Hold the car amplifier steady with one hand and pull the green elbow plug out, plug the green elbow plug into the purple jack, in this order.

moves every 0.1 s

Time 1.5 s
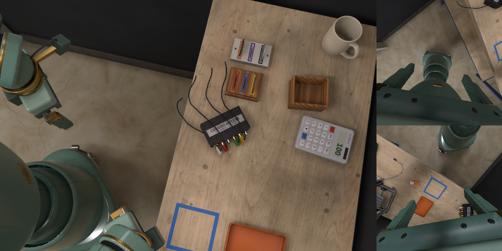C577 R478663233500600499448501585110e472631165 L429667303500600499552499415110e390607363

hold
R500503500 L500503500e499498498
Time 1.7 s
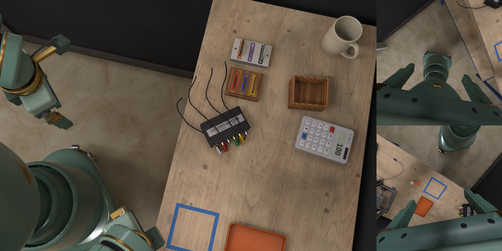C577 R478663233500600499448501585110e472631165 L429667303500600499552499415110e390607363

R500510500e500506499 L500510500e497497497
R501519501e501512499 L501518501e498501496
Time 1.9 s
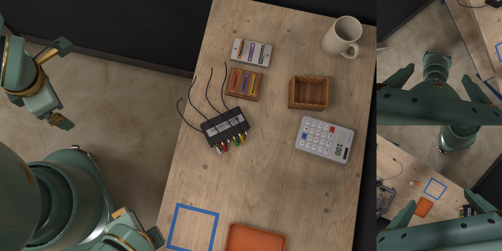C577 R478666234500600499448501585110e472633165 L429670303500600499552499415110e390607363

R501524501e502517499 L501524501e500507497
R500525500500500501500e502520499 L500525500e501510498
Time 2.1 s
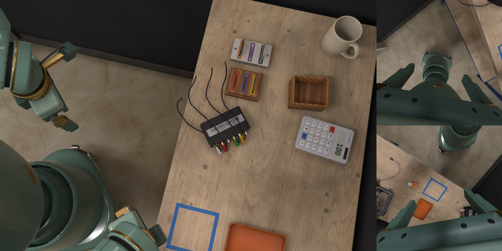C577 R478672234500600499448501585110e473636165 L430676303500600499552499415110e390608362

R500522500e502519499 L499522500e501511499
R499520500e502517499 L499520500e502511499
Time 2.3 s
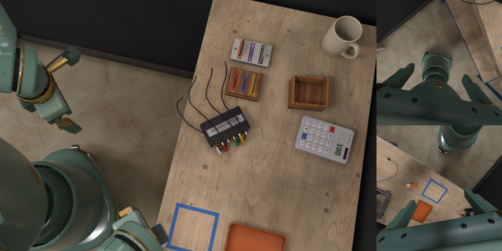C577 R478677234499600499448501585110e473641164 L430680303500600499552499415110e390611362

R498517500e501514498 L499517500e501509499
R498511499500500499500e500511499 L498511499e499507498
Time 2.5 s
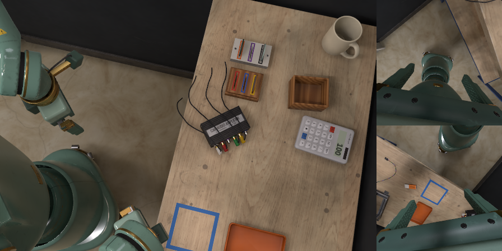C577 R478681234499600499448501585110e473644164 L430684303500600499552499415110e390613362

Re499506499 Le497502497
hold
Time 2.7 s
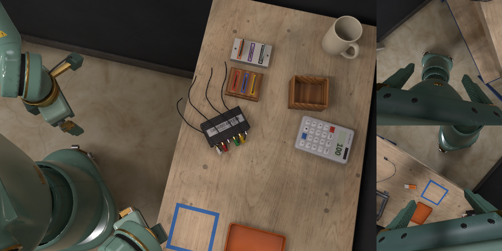C577 R478681233500600499448501585110e473645164 L429684303500600499552499415110e390614361

R499498500
hold
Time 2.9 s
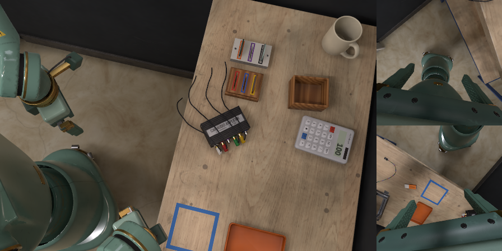C577 R478681233500600499448501585110e473645164 L429684303500600499552499415110e389613361

hold
R507504506501505502460 L509503499501500498473
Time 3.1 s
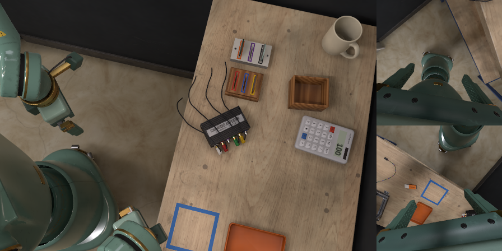C577 R478681234500600499448501586110e473645164 L430684303500600499552499415109e389613361

R514507512502511504460 L519506498503501495500
R520510516502515505460 L527509497504501494500
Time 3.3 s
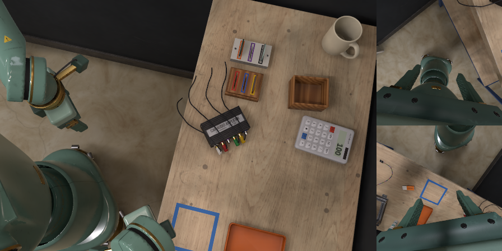C577 R481683237496600501457498590068e475645166 L434686302504600502551500414083e392614359

R522512519502517505473 L530510497504501493500
R523512520502518506500 L531510496504501492500
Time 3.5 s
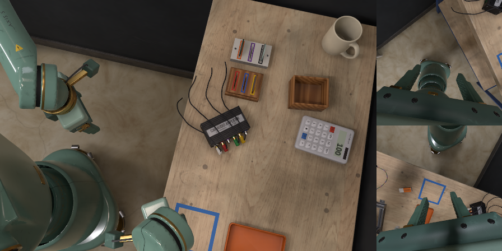C577 R486685241492600502469495595050e477645169 L441688302509599505551500414083e396614357

R524512521502518506500 L532510497504501491500
R524513521502518505500 L532510497504501491500
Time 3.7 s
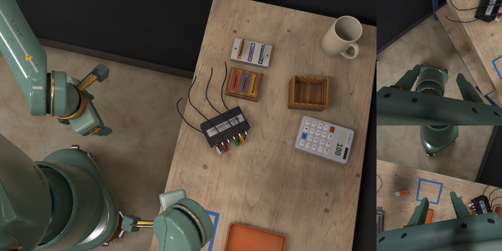C577 R491688246488599505482493598050e479646173 L448690301515599508550499414083e399616354

R524513521502518505500 L532510497504501491500
R524513520503518505500 L531511497504501491500
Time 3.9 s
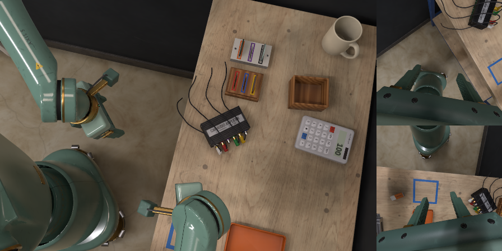C577 R496691250484598508495492600050e482646177 L455693301521597511550499413083e403617351

R524513520503518506500 L531511496504501492500
R524514520502519506500 L531511496504501492500
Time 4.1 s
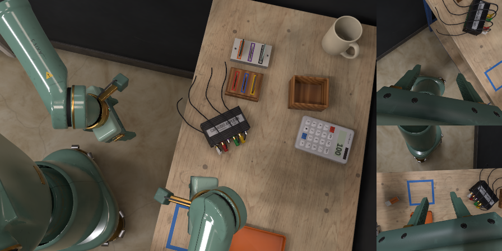C577 R501693255481597511509490599050e484647180 L461695300525596514549500413083e406619348

R524514521502519505500 L532511497504501491500
R523514521503518505500 L531512497504501491500
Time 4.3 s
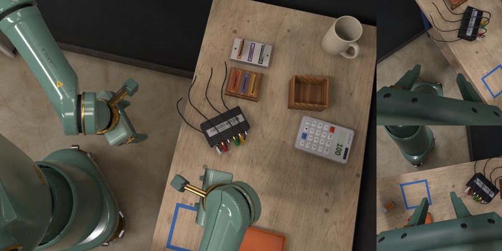C577 R506696259479596515523490597050e486648184 L468698300531594517548499412083e410621345

R523514521503518505500 L531512496504501491500
R524515520503519505500 L530512496504501491500
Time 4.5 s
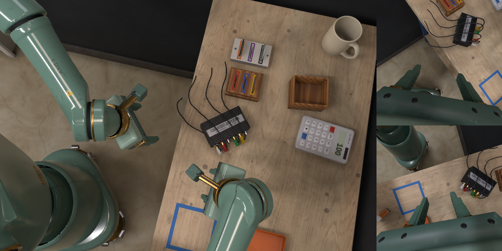C577 R511700264477595520536489593050e487649188 L475701299537591519548499412083e413624342

R524515520502519505500 L530512497504501491500
R523516520502518506500 L530513497504501492500
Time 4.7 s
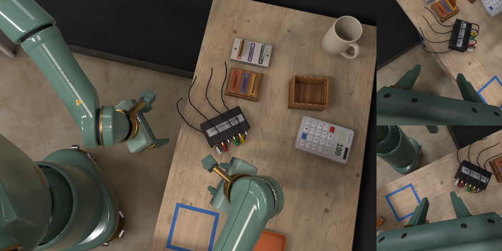C577 R516703268475594524548490587050e489651193 L481703298542588522547499412083e416626339

R522516520503518506500 L530513497504501492500
R523517520503519505500 L529514497504501491500
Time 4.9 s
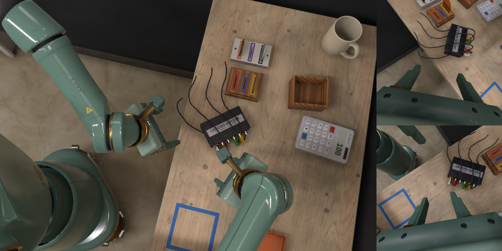C577 R521706272474592529560491580050e490653197 L488706298546585524547500412083e419630335

R523518519502519505500 L529514496504502491500
R522519519502518505500 L528515496504502491500
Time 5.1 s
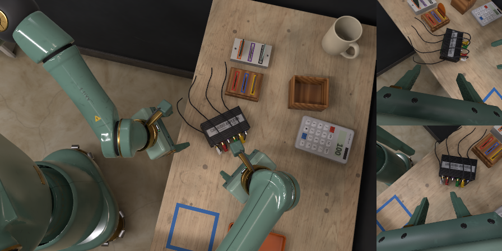C577 R526710277475591534570494571050e491656202 L494710297552581526546500411083e421634332

R522519519502519505500e504519522 L528516497504501491500e512527489
R522520518502519505500e503524522 L527517497504501492500e513535494
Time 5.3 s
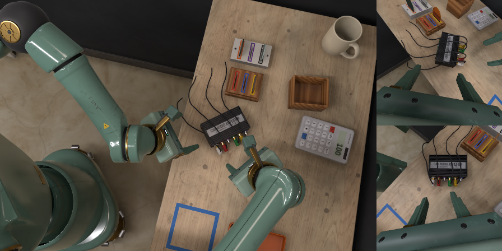C577 R530714281476589538579496561050e492659207 L500713297556578528545500411083e424639330

R520521517502518505500e501525522 L525516497504501492500e512540498
R516518514502515504500e500521518 L520514498504501493500e508536498
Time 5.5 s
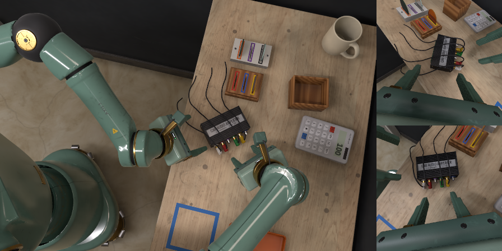C577 R534719284477588542586499551050e492665212 L505717296560574530544500410083e426647329

R511513510502511503500 L514510498502501494500e505528499
R505507505 L507505499e503516500
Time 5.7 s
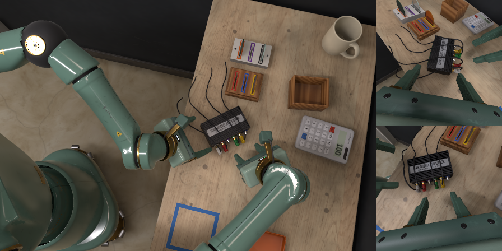C577 R536721286478587544589500545050e492668216 L508719296563571531544500410083e428654329

R501501502501502500500 L502501500
L499500500501500499500
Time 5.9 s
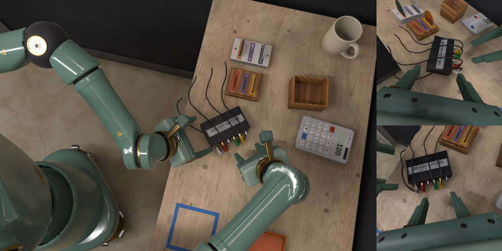C577 R536722286478587545590500544050e492669216 L508719296563571531544500410083e428655329

hold
L500499500500500500500
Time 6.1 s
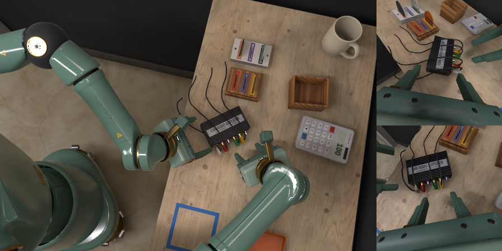C577 R536722286478587545590500544050e492668216 L508719296564571531544500410083e428655329

hold
hold
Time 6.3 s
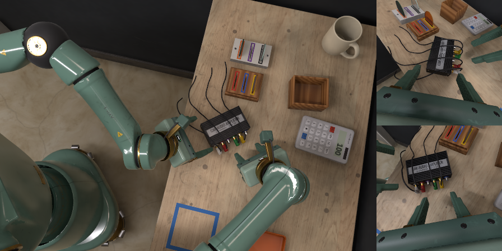C577 R536722286478587545590500544050e492668216 L508719296563571531544500410083e428655329

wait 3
L498499500
hold
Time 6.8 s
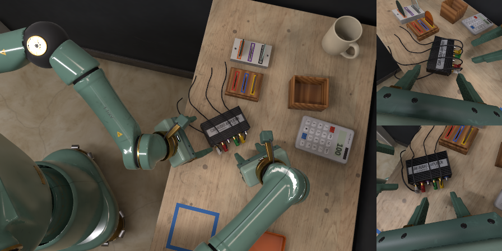C577 R536722286478587545590500544050e492668216 L508719296563571531544500410083e428655329

hold
hold
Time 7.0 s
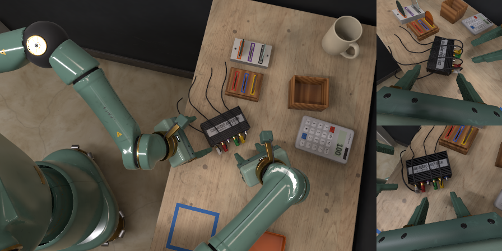C577 R536722286478587545590500544050e492668216 L508719296563571531544500410083e428655329

R498498500500500500460 L505504501
R496497501 L509509503
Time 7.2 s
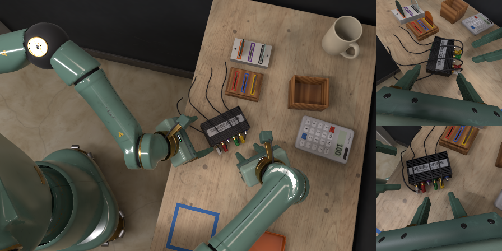C577 R536721286478587545590500544027e492668215 L509720296563571531544500410083e428656329

R494497502 L512514504e502520497
R493497502 L512516505e502525498
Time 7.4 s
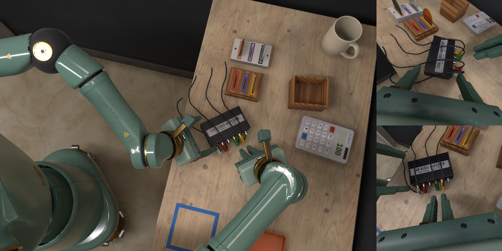C577 R535721287478587545590500544010e492668214 L512723297563571531544500410083e428659328

R495497501 L510514505e501521498
R497498501 L507510504
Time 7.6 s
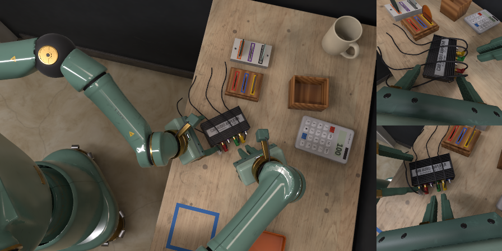C577 R534720287478587545590500544010e492668213 L514726299563571531544500410083e429664327

L503505502
hold
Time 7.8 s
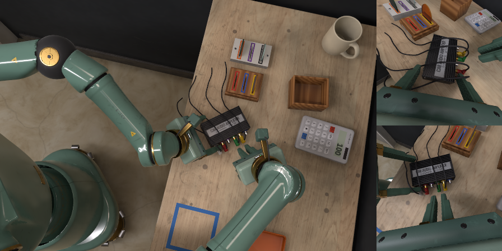C577 R534720287478587545590500544010e492668213 L515727299564571531544500410083e429665327

hold
L500500500500500500460
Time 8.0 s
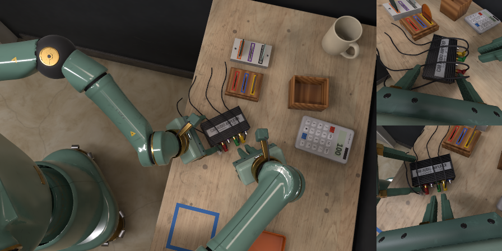C577 R534720287478587545590500544010e492668213 L515727299564571531544500410083e429665327

R499499500 L500500500500500500460
L500500500500500500460
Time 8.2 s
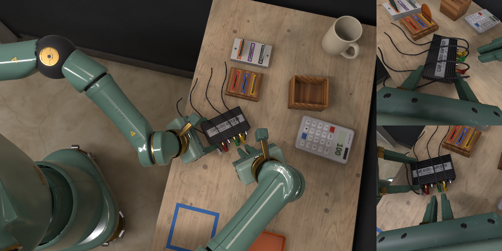C577 R534720287478587545590500544010e492668213 L515727299564571530544499410070e429666327

L499500500501500500490
L499500500501500500490
L499500500500500500490
hold
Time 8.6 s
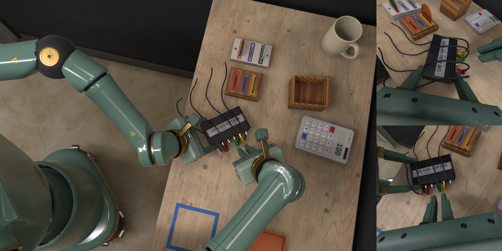C577 R534720287478587545590500544010e492668213 L515727299564571531544499410070e429666327

hold
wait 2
R498503503
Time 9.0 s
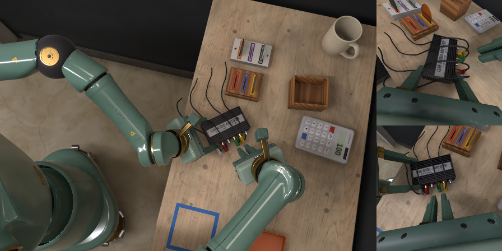C577 R534720287478587545590500544010e492668213 L515727299564571531544499410070e429666327

R496506506
R496507508
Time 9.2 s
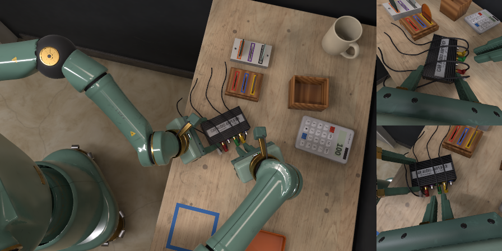C577 R533722289478587545590500544010e492668214 L515727299564571531544499410070e429666327

R496506508
R496507507
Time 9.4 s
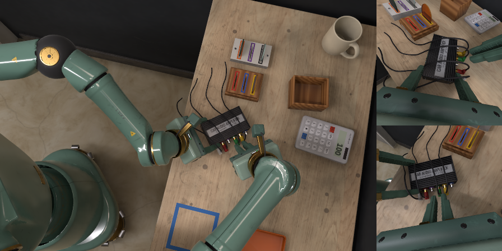C577 R532723291478587545590500544010e492669215 L515727299564571531544499410070e429666327

R497507505
R498507504
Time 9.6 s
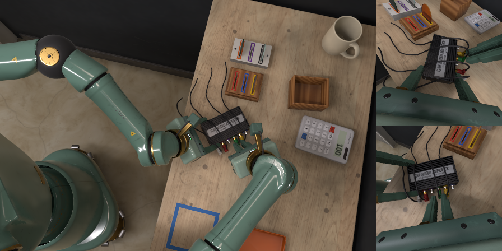C577 R532725292478587545590500544010e492670216 L515727299564571531544499410070e429666327

R498507504
R497507504
